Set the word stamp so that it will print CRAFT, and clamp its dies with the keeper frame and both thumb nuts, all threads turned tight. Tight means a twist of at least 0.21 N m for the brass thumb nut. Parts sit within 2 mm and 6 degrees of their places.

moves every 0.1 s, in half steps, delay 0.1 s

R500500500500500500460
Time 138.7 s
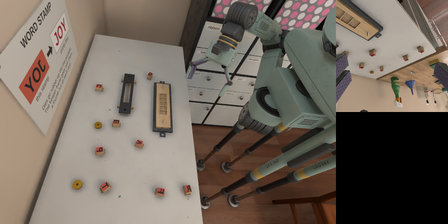C553 R551612362473582450578488438120e640600431

R491506502502500499460
R478516507506498498460
R454526513512494499460
R426532519518492496460e417480511
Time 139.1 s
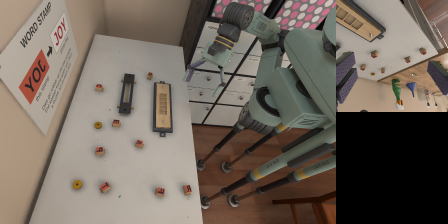C553 R546615364475584453579490439096e635598432

R404536527524488494460e377488517
R392538531531486494460e357494512
R388538532535482493466e348498500
R387538530537478492500e351496484
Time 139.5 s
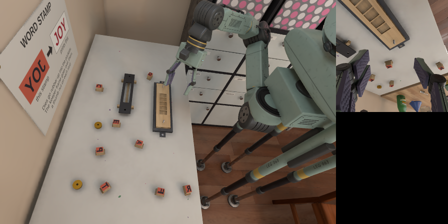C553 R524623370485594469585496447060e605597434

R388538532535472493500e370486470
R386538533535468493500
R388538532532468493500
R385538531528466493500
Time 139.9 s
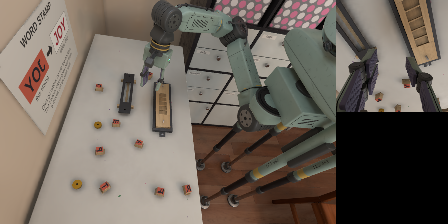C553 R503630376495599487593500464044e585595429

R385538531520466497500e399512449
R388538532513470497500e409518449
R385536531509474498500e415526447
R387538530504478502500e421532447
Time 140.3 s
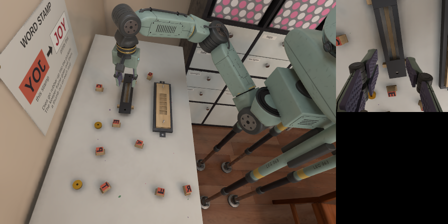C553 R476640383502600499599498489044e557599414

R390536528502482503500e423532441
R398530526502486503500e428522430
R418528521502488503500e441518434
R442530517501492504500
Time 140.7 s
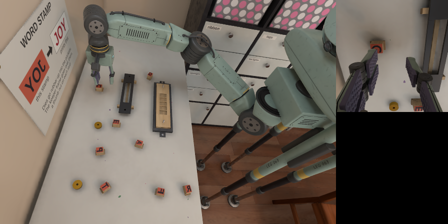C553 R455647388502600500600498501044e542604400

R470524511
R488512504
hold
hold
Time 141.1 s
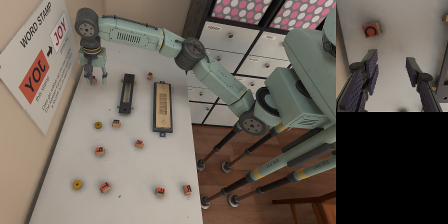C553 R451650389500600500600500502044e539607397

hold
hold
R500492500
R500484500
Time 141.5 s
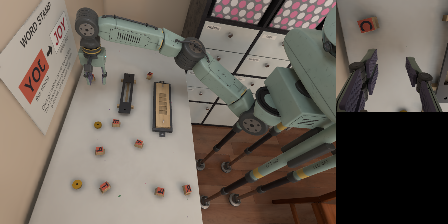C553 R451649390500600500600500502044e539606397

R500480500
R500484500
R500490500
hold
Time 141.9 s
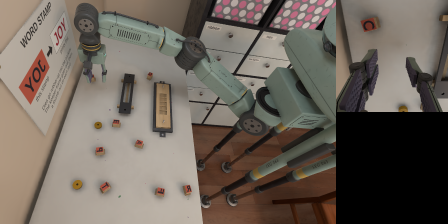C553 R451646390500600500600500502044e539605396

hold
hold
B504498500
B514491500
B526482500
